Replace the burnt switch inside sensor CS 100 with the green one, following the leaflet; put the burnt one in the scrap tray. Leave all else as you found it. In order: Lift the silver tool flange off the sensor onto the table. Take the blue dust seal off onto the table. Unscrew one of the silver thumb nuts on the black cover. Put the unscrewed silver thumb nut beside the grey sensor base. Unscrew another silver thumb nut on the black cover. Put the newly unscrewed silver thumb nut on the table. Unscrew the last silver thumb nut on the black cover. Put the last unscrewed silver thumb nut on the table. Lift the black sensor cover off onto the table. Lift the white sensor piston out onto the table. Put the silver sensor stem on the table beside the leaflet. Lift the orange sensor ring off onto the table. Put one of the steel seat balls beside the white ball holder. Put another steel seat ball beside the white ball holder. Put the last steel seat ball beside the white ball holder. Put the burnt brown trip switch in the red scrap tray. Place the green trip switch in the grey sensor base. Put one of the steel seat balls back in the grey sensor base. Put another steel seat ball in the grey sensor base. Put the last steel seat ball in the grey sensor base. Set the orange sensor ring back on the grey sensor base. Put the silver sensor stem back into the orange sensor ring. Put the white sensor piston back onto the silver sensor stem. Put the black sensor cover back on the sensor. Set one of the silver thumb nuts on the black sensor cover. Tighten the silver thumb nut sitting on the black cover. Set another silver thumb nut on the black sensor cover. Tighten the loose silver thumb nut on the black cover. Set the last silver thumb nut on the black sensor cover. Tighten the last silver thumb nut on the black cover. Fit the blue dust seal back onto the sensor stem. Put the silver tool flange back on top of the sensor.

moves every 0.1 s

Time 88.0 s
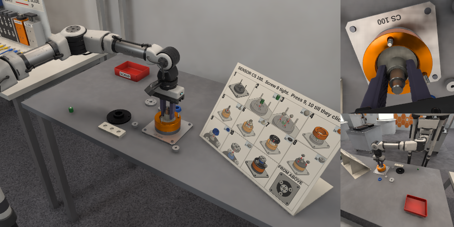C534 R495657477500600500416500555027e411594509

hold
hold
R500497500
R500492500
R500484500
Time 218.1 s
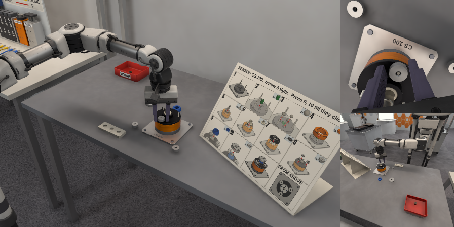C534 R490654467500600500400500496029e410592510

hold
hold
R501500500500501500500
R500500500500509500500
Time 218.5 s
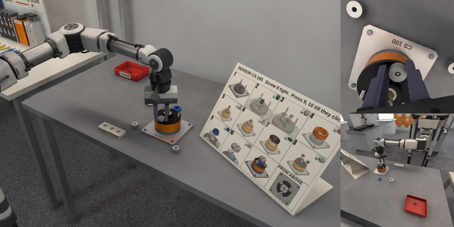C534 R490654467500600500400500496024e410592510

R500500500500518500500
R500500501500525500500
R500500501500525500500e499501501
R500500501500518500500
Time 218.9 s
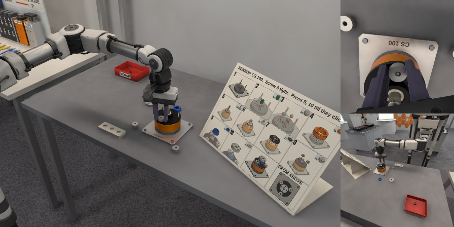C534 R489654467500600500403500524024e410594510

hold
hold
hold
R501500500500501500515
R501500500500501500508
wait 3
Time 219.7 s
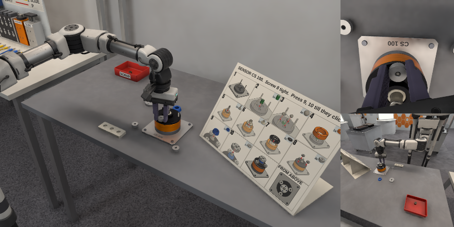C534 R489654467500600500405500530024e410593510

hold
hold
hold
hold
hold
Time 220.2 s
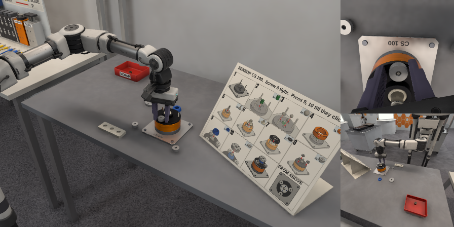C534 R489654467500600500405500531032e410593510

R500493500
R500487499
R504483492500502500500
R510485483500504500500
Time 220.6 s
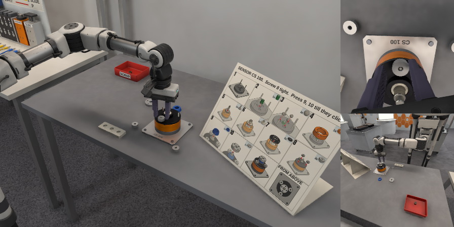C534 R490649466500600500405500532032e411592510

R517497472500506500500
R521511465500508500500e526504474
R521523462500509500500
R520527465500508499500
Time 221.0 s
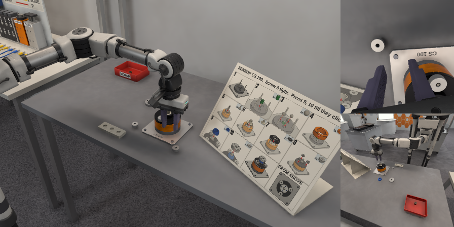C534 R498653454500600500409500541032e420593500

R516529473500506499500
R511527482500504500500
R506520491500502500500
R502513496
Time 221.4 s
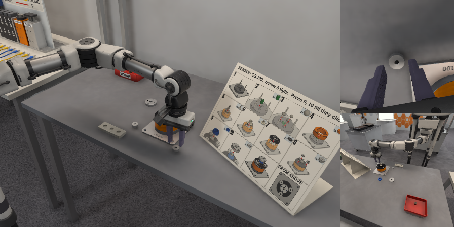C534 R503664445500600500412500547032e426600493

hold
hold
hold
R500507500e500500500
R500514500
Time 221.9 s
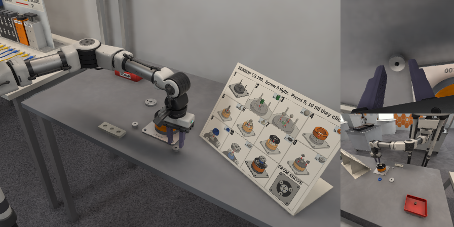C534 R503665445500600500412500547032e426600493

R500516500
R500512500
R500507500
hold
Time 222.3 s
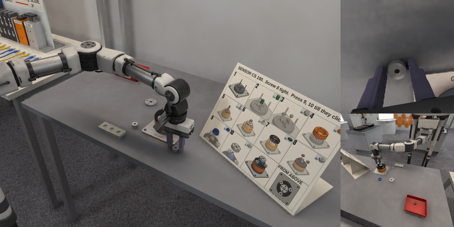C534 R502670445500600500412500547032e426603493

hold
R500500500500500500484
hold
hold
hold
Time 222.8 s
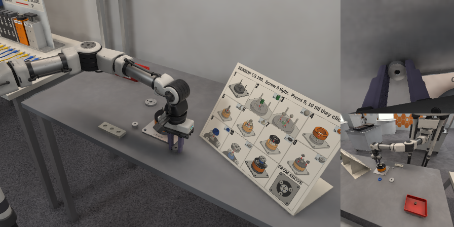C534 R502671445500600500412500547024e426603493

hold
hold
R500493501500501500500
R501485503500502500490
R501474511500508500500
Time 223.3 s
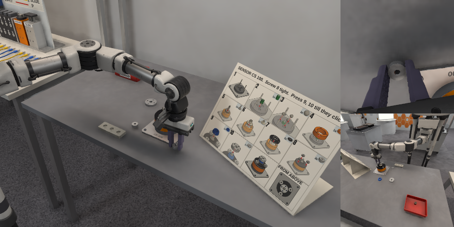C534 R503667446500600500413500549024e426602494

R502468521500515500500e493484508
R503466532500523500500e490482511
R504468539500528500500e489485512
R504472545500532500500e490489512
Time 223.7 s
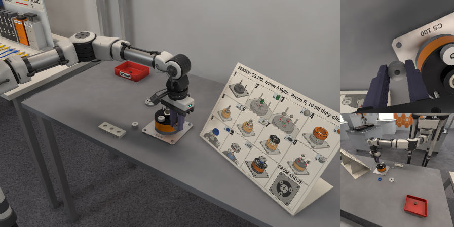C534 R504654459500600500433500574024e423596498

R505476547500534500500e490492511
R505485543500531500500e491495509
R504494536500526500500
R502502522501516500500
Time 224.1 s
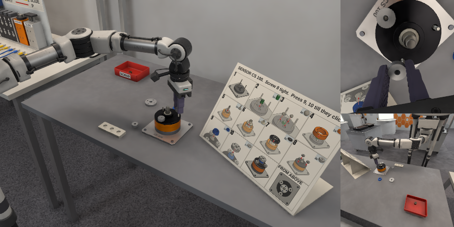C534 R505648476500600499468501595024e419594501

R501506509501507500500
R500506502
R500503500
hold
hold
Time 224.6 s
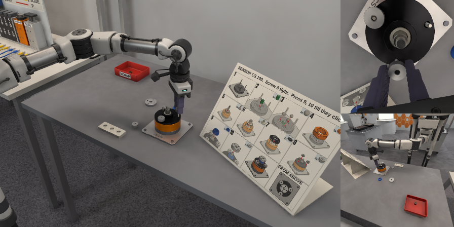C534 R506650477500600500470500596024e419595502

hold
R499501500
R499503500
R499505500
R500506500
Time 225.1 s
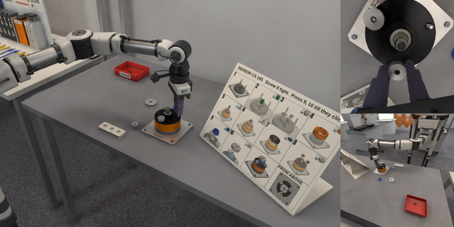C534 R505651477500600500470500596024e419595502

R500506500
R500507500
R500506500
hold
